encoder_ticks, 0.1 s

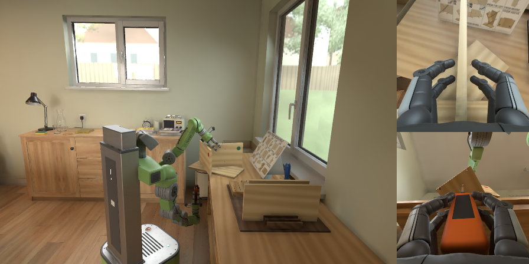R joints -20 13 21 31 -114 -154 -89, 480 -55 527, 1 -2 100, -70 -72 -1, 28, tips 18 -21 144, 18 23 145, -18 27 146, -18 -24 145. L joints -42 81 53 17 45 -139 149, 555 -188 903, 58 -35 -73, -51 -86 0, 30, tips 19 23 146, 18 -23 146, -18 -23 146, -18 23 146. Torso joints 136. Base. Camera -709 -1262 1362, 69 69 -20, 71 -70 1
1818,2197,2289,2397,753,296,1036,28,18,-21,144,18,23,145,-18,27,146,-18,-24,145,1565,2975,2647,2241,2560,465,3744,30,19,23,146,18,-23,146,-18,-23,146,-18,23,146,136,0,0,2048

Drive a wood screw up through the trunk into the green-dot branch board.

1889,2192,2273,2419,748,309,1093,14,17,13,126,21,-26,113,-15,-25,115,-15,25,114,1565,2972,2650,2241,2561,464,3745,22,19,20,146,18,-19,146,-18,-19,146,-18,18,146,136,0,0,2048
